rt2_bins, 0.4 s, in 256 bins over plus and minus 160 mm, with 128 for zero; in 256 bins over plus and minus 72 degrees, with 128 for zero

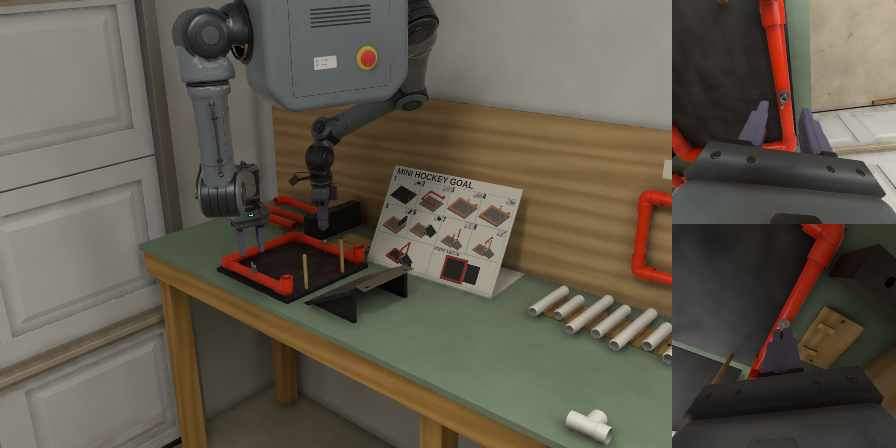R 443 -187 107, 0 0 -100, 82 -57 0, 2. L 361 75 112, 0 0 -100, 1 100 0, 44. Base. Camera -1390 665 873, 84 -41 -36, -45 -89 -4

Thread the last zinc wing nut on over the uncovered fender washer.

0 128 128 128 128 128 131 255 128 128 128 128 128 128 136 128 128 128
